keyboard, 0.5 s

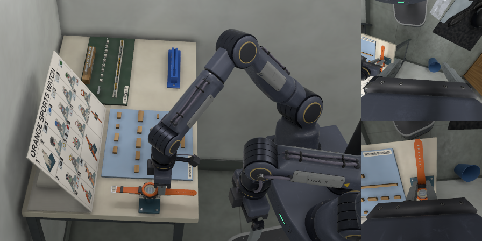R 22 1303 879, 0 100 0, -1 0 -100, 22. L 211 1063 640, 0 100 0, 25 0 -97, 110. Base. Camera 1384, 5 75 66, 100 -6 0

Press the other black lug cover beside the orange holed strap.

R> f11 x6
